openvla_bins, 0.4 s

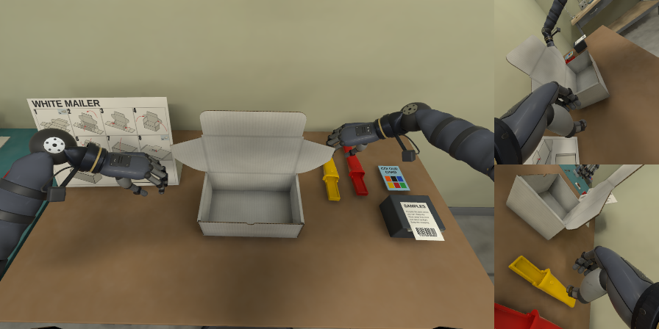R 301 -35 737, -9 43 90, -99 -12 -4, 34, tips 15 22 124, 21 71 125, 4 71 125, -12 72 121, -28 74 109. L -249 68 593, 16 59 79, -97 22 3, 30, tips 15 -24 125, 21 -69 125, 4 -69 125, -13 -70 122, -28 -72 109. Base. Head 0 52. Camera 1483, 0 -62 -79

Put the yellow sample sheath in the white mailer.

127 145 154 128 130 130 180 128 120 128 128 136 128 128 137 128 128 137 128 128 138 127 128 128 128 128 128 128 79 128 128 128 128 128 128 128 128 128 128 128 128 128 128 128 128 128 128 128 128
